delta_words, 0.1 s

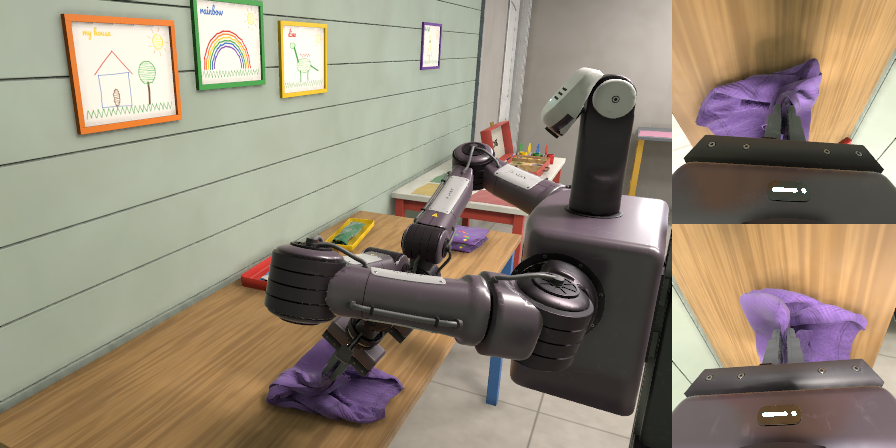R 70 614 1057, -49 84 23, 72 54 -43, 8. L -6 614 946, -44 84 32, -72 -54 43, 7. Base. Camera 1486, 0 31 95, 100 0 0

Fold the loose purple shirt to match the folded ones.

R right 12 down 14 near 7 tipaway 1 tipleft 2 close 1 L right 13 down 14 near 7 tipaway 1 tipleft 2 close 3 B500500500
